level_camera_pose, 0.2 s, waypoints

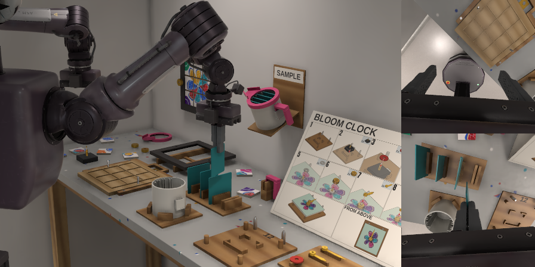R 45 471 1477, 0 100 1, 83 0 -56, 1. L -351 419 1683, 0 100 0, 98 0 -21, 110. Base. Camera 652, 0 28 96, 100 0 0
R511618619500600501583500444001 L412605671500600500598500479110 B500500500

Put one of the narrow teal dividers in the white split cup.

R501615616500600500597500474000
